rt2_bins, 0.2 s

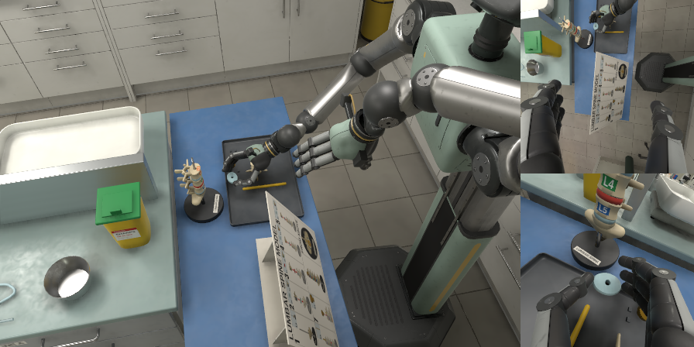R 624 -204 85, 84 19 -51, 39 -86 33, 38, tips 0 -29 144, 23 25 147, 0 26 146, -23 29 147. L 393 146 542, 25 -26 -93, -97 -4 -25, 126, tips 0 76 145, 23 -74 147, 0 -74 147, -23 -74 147. Base. Camera 571 718 1274, -3 -61 -79, -99 10 -4

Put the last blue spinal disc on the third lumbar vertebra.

0 136 131 160 128 128 120 180 128 128 128 128 128 128 128 128 128 128 128 128 128 128 128 128 128 128 0 128 128 128 128 128 128 128 128 128 128 128 128 128 128 128
